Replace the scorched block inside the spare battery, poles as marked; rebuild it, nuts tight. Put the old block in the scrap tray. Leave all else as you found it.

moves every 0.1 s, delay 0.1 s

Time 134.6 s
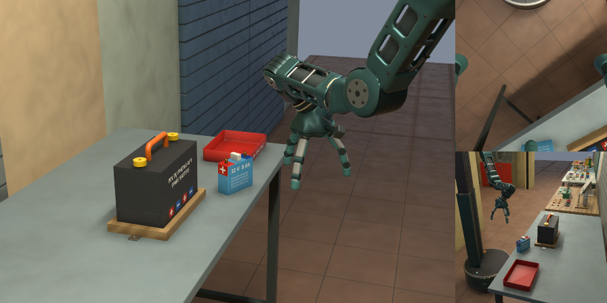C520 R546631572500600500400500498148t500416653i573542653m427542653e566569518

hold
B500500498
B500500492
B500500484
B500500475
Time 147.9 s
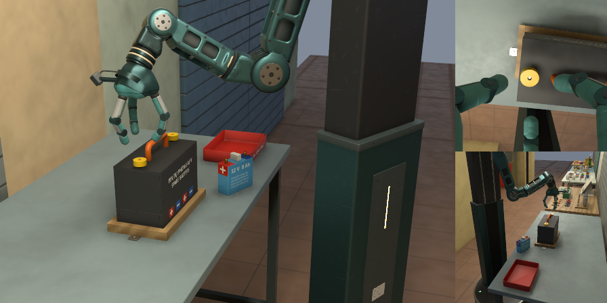C520 R451609570500600501566500576060t500462653i533519653m467519653e522577592

hold
hold
hold
R500494500t500503500i497498500m503498500
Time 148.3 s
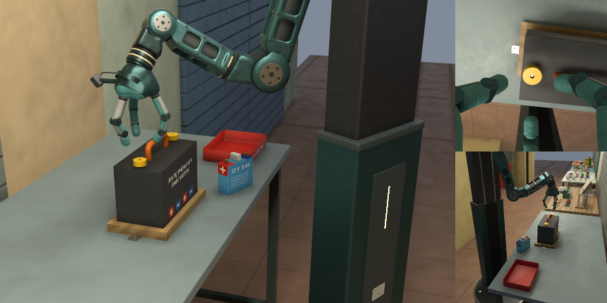C520 R451608570500600500566500575060t500462653i533519653m467519653e522577592

R500489500t500505500i495497500m505497500
R499494502t500505500
R498503502t500505500i495497500m505497500
R498517502t500501500i498499500m502499500
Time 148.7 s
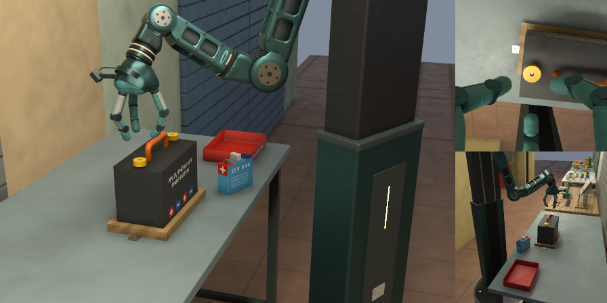C520 R450607571500600500566500575048t500467653i528516653m472516653e521576592

R500528501t500511497i486492495m514492495
R501533500t500502500i498499500m502499500
R500531500t500509497i489494496m511494496
R500524500t500497501i505503502m495503502
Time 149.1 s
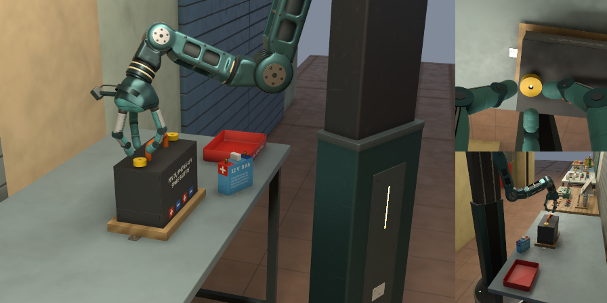C520 R450619571500600500566500575033t500473651i521512651m479512651e525577593

R500516500t500497501
R500508500
hold
hold
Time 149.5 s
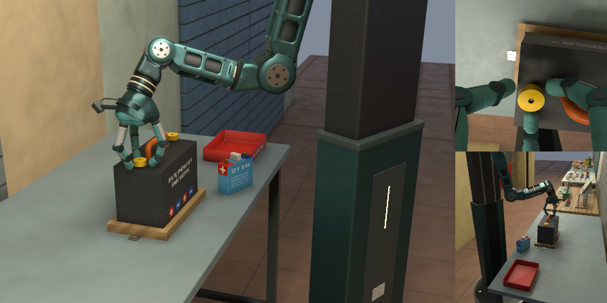C520 R450623571500600500566500575042t500471652i525514652m475514652e526578593

hold
Rt500505500i495497500m505497500
Rt500511500i490494500m510495500
Rt500512500i490494500m510494500
Rt500502499i496498498m504498498
Rt500509495i487492492m513492492
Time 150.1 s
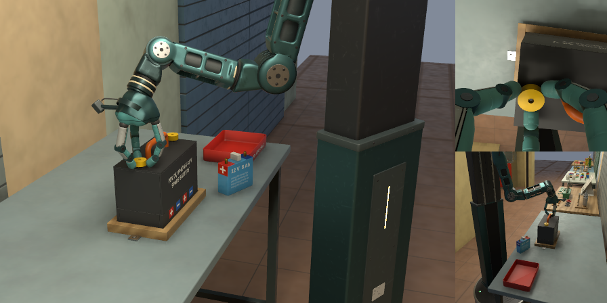C520 R450623571500600500566500575026t500479653i518511653m482511653e526578593

Rt500519489i475486483m524486483
Rt500525486i470482478m530483479
Ri471483479
R500498499500488500500
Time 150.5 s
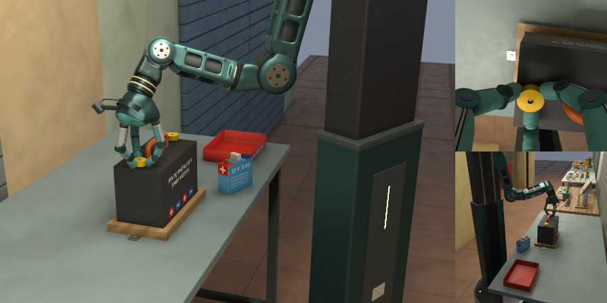C520 R450624571500600500566500575022t500480651i516509651m484509651e526578593

R500499500500467500500i472483480m528484481
R499499500500451500500
R499499500500446500500
R499498499499457500500
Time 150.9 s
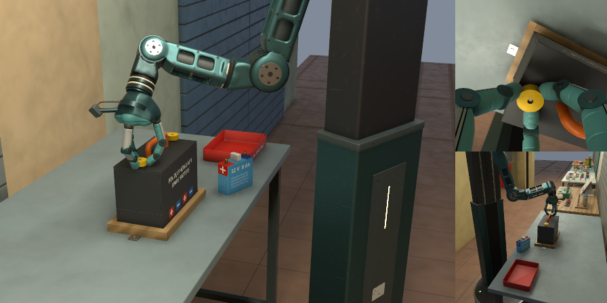C520 R450624571500600500521500598022t500480651i516509651m484509651e517575594

R500498499499478500500
R500498499500494500500
hold
hold
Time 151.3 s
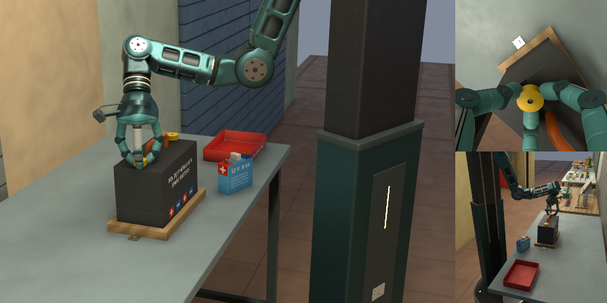C520 R450624571500600500491500600022t500480651i516509651m484509651e514574593

Rt500512495i485491492m515491492
Rt500499500i499500500m501500500
Ri501500500m499500500
Rt500499500i501501500m499501500
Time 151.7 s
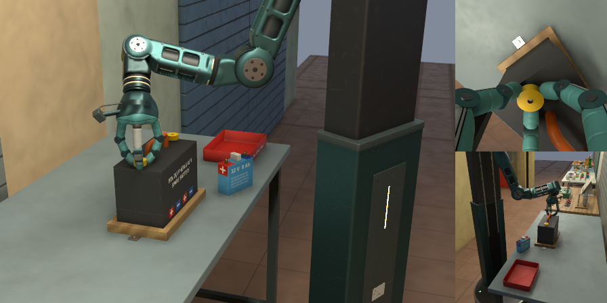C520 R450623571500600500491500600026t500478652i518510652m482510652e514574593

Rt500499499i501501499m499500499
R500500500t500498499
Rt500498500m500500499
Rt500500501
R500500500500512500500t500501500
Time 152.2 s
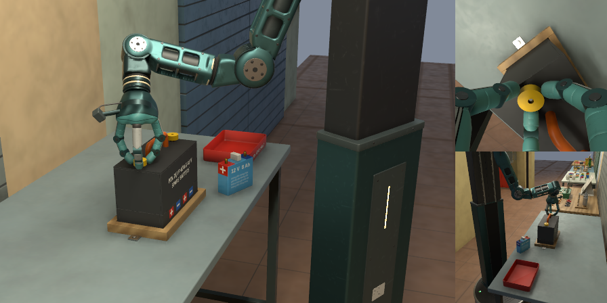C520 R450623571500600500492500600029t500476651i519511651m480511651e514574593

R500500500500534499500t500501500
R497500505500537500500
R489499513500521500500
R492498514
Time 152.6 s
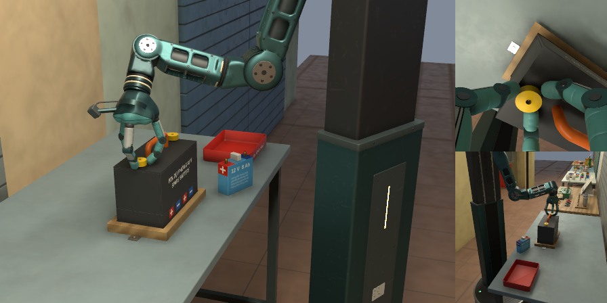C520 R448623573500600500531500595031t500476652i519511651m479512651e518576594

R505499505t500502499m502499499
R519501496
R527501493t500505498
R522501491t500507497
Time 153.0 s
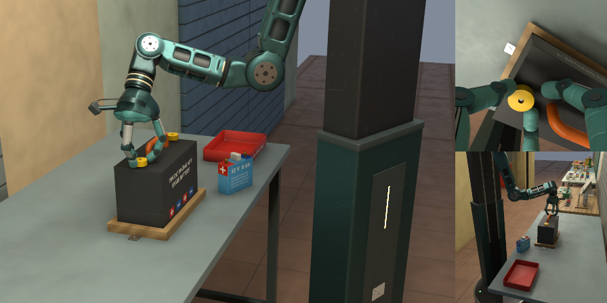C520 R452623573500600500532500595032t500472653i519511651m481511651e523577594

R505500488t500509497
R488499484
R479500481t500501500
R480501488t500498501i493496498
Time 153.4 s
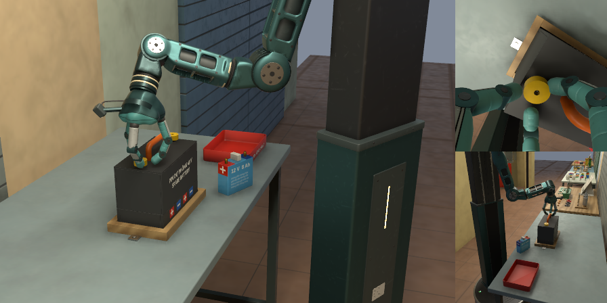C520 R450623568500600500532500595031t500480650i525514653m481511651e520576592

R488501504t500497501i492495497
R494499519500500501500i497498499m502499500
R494499529i499500500m505497499
R499500524i501501501m507496499
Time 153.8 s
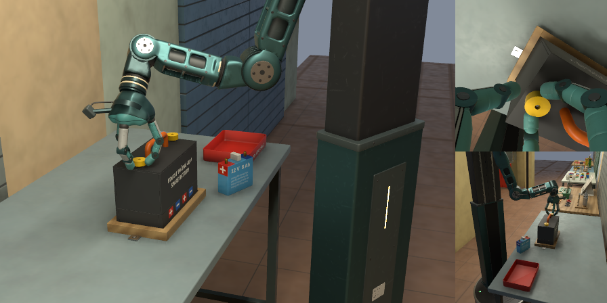C520 R447623572500600500532500595032t500477651i518511651m475514653e517575594

R509500509m508495498
R520501496m504498498
R528502491t500505499m500500499
R522501490t500508498m498501500
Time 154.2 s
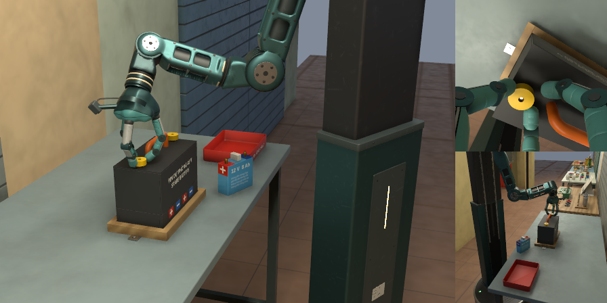C520 R452623573500600500532500595030t500472652i519511651m483510650e524577594

R504500488t500508498
R487500485t500503499i498499499
R479500481t500499500i495497498
R480501487i491495497
